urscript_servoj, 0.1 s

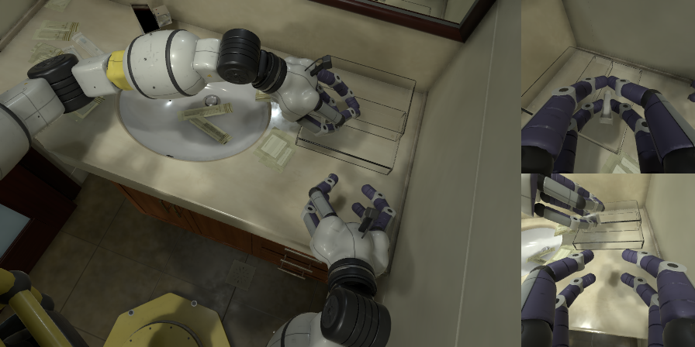R joints 18 -8 -7 131 16 -94 82, 726 -127 909, 73 44 -52, 46 -88 -11, 59, tips 29 -42 234, 29 42 234, -29 42 234, -29 -42 234. L joints 64 28 -58 96 -122 59 -78, 900 17 925, 55 -57 -61, -72 -69 0, 0, tips 29 8 236, 29 -12 237, -29 -17 235, -29 11 236. Torso joints 552. Camera 363 -166 1682, 31 27 -91, 68 -73 2
servoj([0.3096, -0.1332, -0.1172, 2.2872, 0.2844, -1.6467, 1.4309]) # right
rq_move(180) # right
set_thumb([0.029, -0.042, 0.234]) # right
set_index([0.029, 0.042, 0.234]) # right
set_middle([-0.029, 0.042, 0.234]) # right
set_ring([-0.029, -0.042, 0.234]) # right
servoj([1.1161, 0.4878, -1.0068, 1.6735, -2.1374, 1.0263, -1.3568]) # left
rq_move(255) # left
set_thumb([0.029, 0.008, 0.236]) # left
set_index([0.029, -0.012, 0.237]) # left
set_middle([-0.029, -0.017, 0.235]) # left
set_ring([-0.029, 0.011, 0.236]) # left
set_torso([0.552])

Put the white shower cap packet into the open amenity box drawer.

set_thumb([0.029, -0.043, 0.234]) # right
set_index([0.029, 0.043, 0.234]) # right
set_middle([-0.029, 0.043, 0.234]) # right
set_ring([-0.029, -0.043, 0.234]) # right
set_thumb([0.029, -0.005, 0.230]) # left
set_index([0.029, 0.008, 0.228]) # left
set_middle([-0.029, 0.000, 0.229]) # left
set_ring([-0.029, -0.006, 0.228]) # left
